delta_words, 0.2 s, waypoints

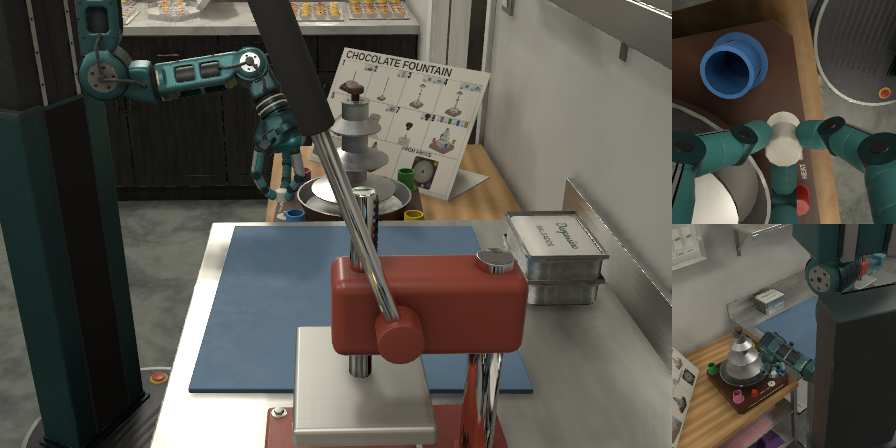R -105 568 1349, 0 100 -1, -75 1 66, 20, tips 0 -18 152, 16 9 152, -16 9 152. Base. Camera 1458, 0 43 90, 100 0 0

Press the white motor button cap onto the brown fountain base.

R right 3 down 16 away 13 tipaway 1 close 15t500508496i489494495m511494494 B500500500
